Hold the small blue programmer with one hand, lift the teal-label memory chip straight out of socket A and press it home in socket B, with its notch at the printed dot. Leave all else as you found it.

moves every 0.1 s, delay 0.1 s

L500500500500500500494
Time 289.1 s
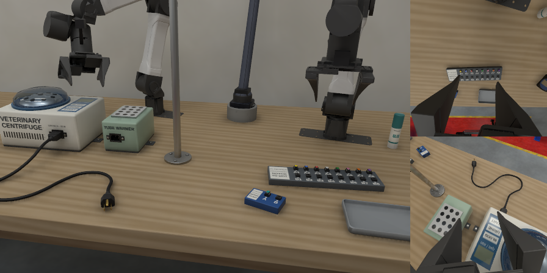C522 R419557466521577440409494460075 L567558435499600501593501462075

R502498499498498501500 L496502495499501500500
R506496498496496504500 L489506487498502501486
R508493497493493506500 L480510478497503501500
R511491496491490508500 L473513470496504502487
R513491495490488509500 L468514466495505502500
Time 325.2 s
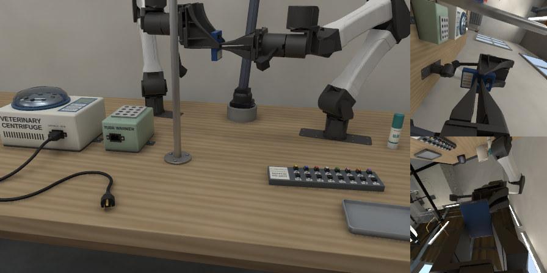C522 R504532470593503463537485592044 L504531469407501536498400497007

R484503497504507500500 L510489465498482504500
R482504496 L512488461497480504500
R480504496505508501500 L513487458497478505500
R478505495505509501500 L514487454497476505500
R476506495506510501500 L514486451497474505500
L515486451
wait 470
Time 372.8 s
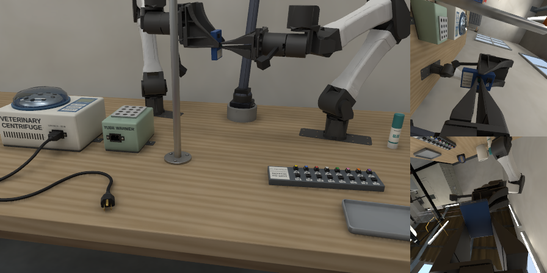C522 R503532470593503463537486592044 L504531469407501535498400497007

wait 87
R482506497506508500500 L511489460498479504500
R486505498505506500500 L508492469498483503500
R490504499504504500500 L506494478499488502500
R494503500503503500500 L503497486499492501500
R498502501502501500500 L500499495500497500500
R502501502501500500500 L498501502500501500500
R502501502501499500500 L498502503
L498502502
L498502501500500499500
hold
R501502500
hold
R501501500 L498502501500500500517
L499501501
R500500500500500500500 L500500501
hold
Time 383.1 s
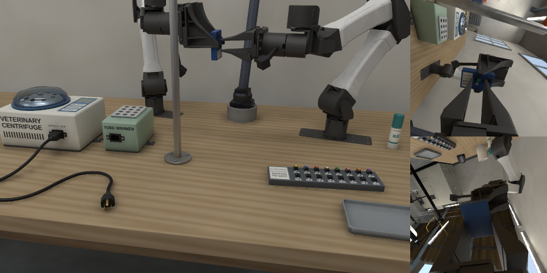C522 R504532471593502464536485592044 L504531470407500537498400497024

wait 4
L500500501499501498500
L500499501499501497500
L499497502499501497500
L499495502498501499500
hold
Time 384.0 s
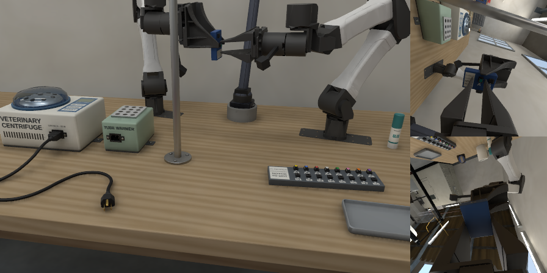C522 R504532471593502464536485592044 L504532470408504538494400497024

hold
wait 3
L500495501500501499500
L500494501
L499494502500501499500
L499495502499501499500
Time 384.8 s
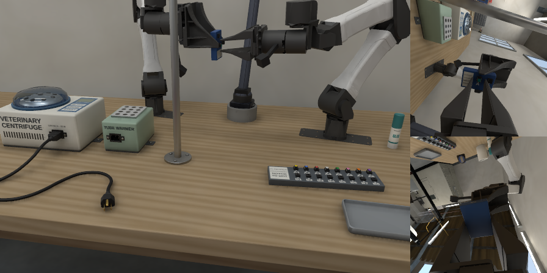C522 R504532471593502464536485592044 L504531470408506538493400498024

hold
hold
L500497501500500500500
hold
L500497501
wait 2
L500498500500500500476
L500500500
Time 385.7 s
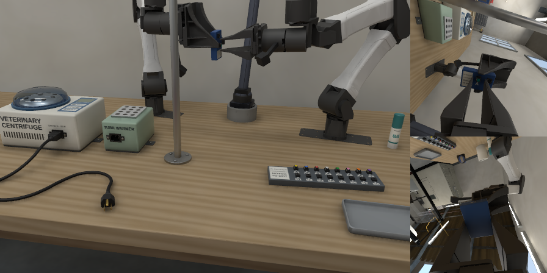C522 R504532471593502464536485592044 L504531470408507538491400498024

hold
L500499501
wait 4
R498500500 L501499497499498500500
R497500499501501500500 L502498493499496501500
R496501499501502500500 L503497491499495501500
R494501499502503500500 L504496488499493501500
R492502499 L505496484499491501500
R490502499502504500500 L507495481499489501500
R488502498503505500500 L508494477499487501500
R487503497 L508494473499486501500
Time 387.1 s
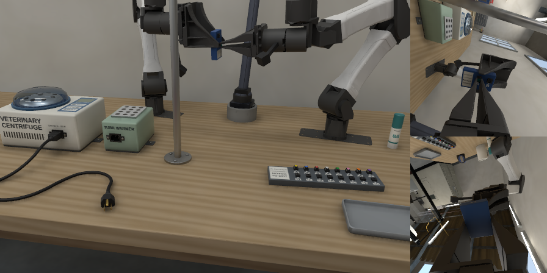C522 R504532471593502464536485592044 L504531469407507537491400498007

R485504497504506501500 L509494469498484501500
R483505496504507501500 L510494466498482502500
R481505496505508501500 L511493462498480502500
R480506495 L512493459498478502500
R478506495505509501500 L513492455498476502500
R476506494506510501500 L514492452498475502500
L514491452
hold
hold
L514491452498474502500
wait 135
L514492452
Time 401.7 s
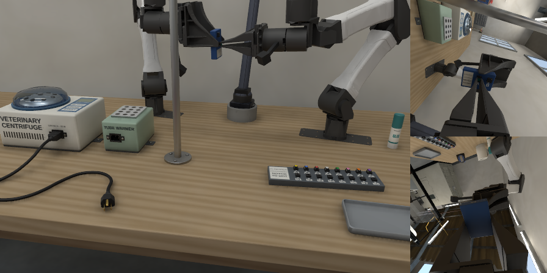C522 R501532470592503461539485591044 L505530466405507532492400498007

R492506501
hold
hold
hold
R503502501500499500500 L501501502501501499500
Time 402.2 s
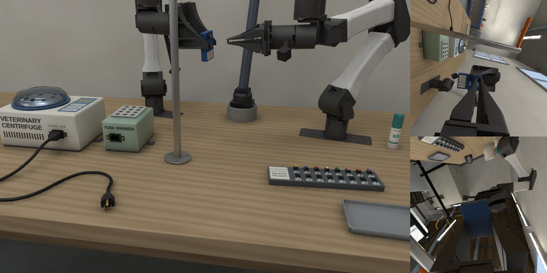C522 R498533469590504456544482588044 L508527458401505516495400500007

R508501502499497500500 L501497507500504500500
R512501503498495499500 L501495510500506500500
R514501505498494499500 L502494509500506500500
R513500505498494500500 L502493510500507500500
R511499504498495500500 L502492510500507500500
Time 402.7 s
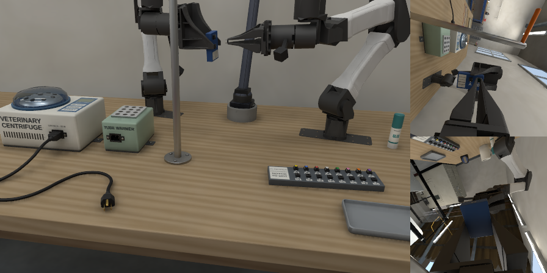C522 R502533470592503462538483591044 L508527461403506523494400499007

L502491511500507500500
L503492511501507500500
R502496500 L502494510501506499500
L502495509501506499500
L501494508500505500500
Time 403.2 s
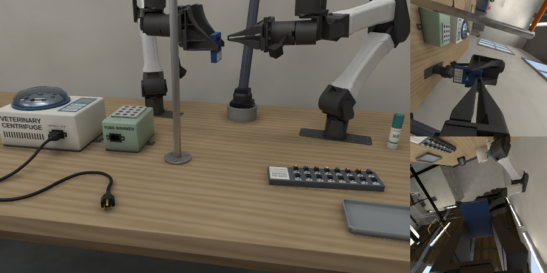C522 R504533471593503465535483592044 L509526466406507534492400498007

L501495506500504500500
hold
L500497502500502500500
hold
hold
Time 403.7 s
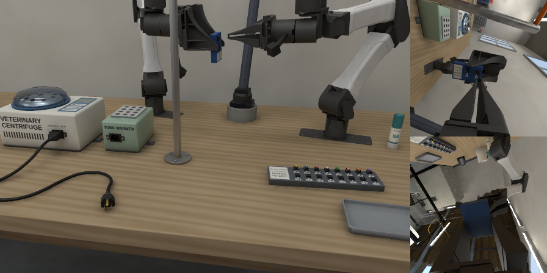C522 R504533471593503465535483592044 L509525468408507538491400498007

hold
L498498500500500500500
L495500501501499500500
L494502501
L493502503501499501500
L494504502502500500500
L495506502502500500500
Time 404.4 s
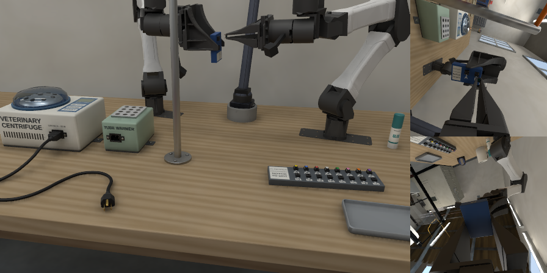C522 R504533471593503465535483592044 L507525469408506537492400497007

L496506501502499500500
L496505502
hold
hold
hold
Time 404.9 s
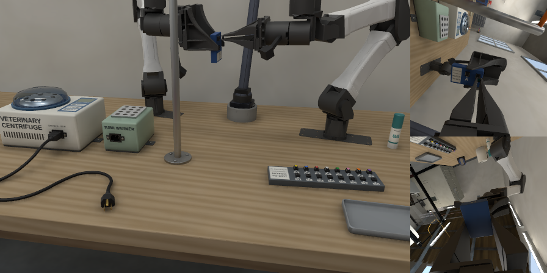C522 R504533471593503465535483592044 L505526469407505537492400495007

hold
hold
L499504499
hold
hold
L499504500
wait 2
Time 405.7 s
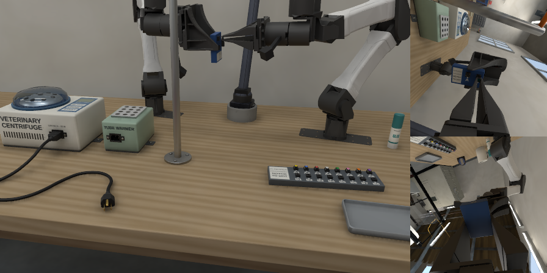C522 R504533471593503465535483592044 L505527469407505537492400495007

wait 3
L499503500501499500500
hold
L498502500501498500500
hold
hold
